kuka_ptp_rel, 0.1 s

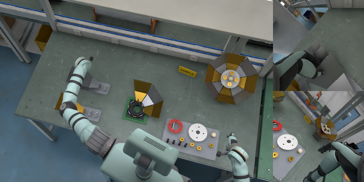R joints 7 54 -4 130 75 -94 52, 393 -293 202, 0 0 -100, 97 25 0, 81, tips 13 -10 103, 17 85 106, 3 88 105. L joints 15 62 -3 66 77 -107 125, 379 641 104, 7 -29 -95, 25 -92 30, 0, tips 13 -33 104, 20 -45 105, 6 -45 105. Torso joints 335. Base. Camera -157 -80 1718, 35 22 -91, 50 -87 -1

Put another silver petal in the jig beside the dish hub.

L: PTP_REL {A1 0.18, A2 0.11, A3 1.15, A4 -1.47, A5 1.99, A6 0.08, A7 -1.91}
